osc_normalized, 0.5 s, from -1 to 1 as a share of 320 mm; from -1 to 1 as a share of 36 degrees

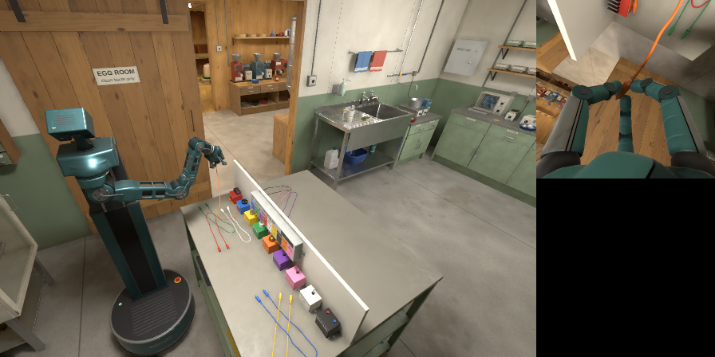R -38 562 1200, -51 19 -84, -21 -97 -10, 16, tips 0 -15 152, 15 8 152, -14 8 151. Base. Camera 1198 190 1943, -71 43 -56, 50 87 3

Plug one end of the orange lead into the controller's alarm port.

[0.057, -0.009, 0.371, 0.134, 0.454, -0.120, 0.99, 0.000, 0.000, 0.000, 0.000, 0.000, 0.000, 0.000, 0.000, 0.000, 0.000, 0.000, 0.000]
